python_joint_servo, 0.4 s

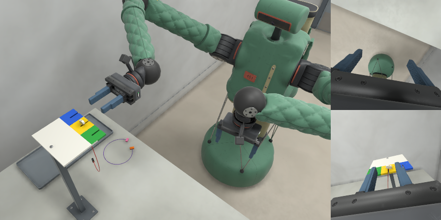R joints 137 44 -125 101 -153 53 -84, 958 -298 434, 99 -14 0, -14 -99 0, 44. L joints 113 33 -88 98 -69 102 -113, 740 74 257, 0 0 -100, 0 -100 0, 110. Torso joints 426. Camera 1325 153 983, -59 -36 -72, -53 85 2
right.servo_j([2.391, 0.773, -2.185, 1.760, -2.667, 0.931, -1.469])
right.gripper.move(0.044)
left.servo_j([1.965, 0.581, -1.531, 1.705, -1.213, 1.773, -1.975])
left.gripper.move(0.110)
torso.move(0.426)

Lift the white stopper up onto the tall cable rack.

right.servo_j([2.427, 0.790, -2.191, 1.810, -2.644, 0.958, -1.478])
left.servo_j([1.964, 0.580, -1.532, 1.702, -1.213, 1.772, -1.977])
